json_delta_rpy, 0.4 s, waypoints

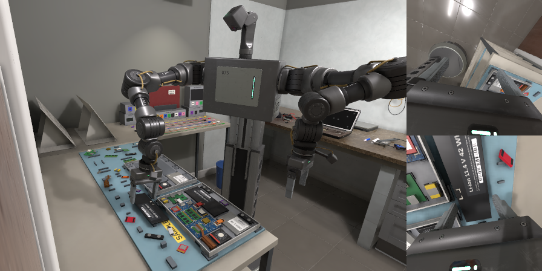R 578 -186 39, 14 -8 -99, 91 -40 16, 80. L 397 338 159, 0 0 -100, 97 -26 0, 110. Base. Camera 1182 363 570, -85 -42 -32, -46 89 5

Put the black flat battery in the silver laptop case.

{"right": {"position": {"x": 0.8, "y": -0.4, "z": -6.2}, "rotation": {"roll": 0.1, "pitch": -0.1, "yaw": 0.0}}, "left": {"position": {"x": 0.0, "y": -0.4, "z": 0.1}}}
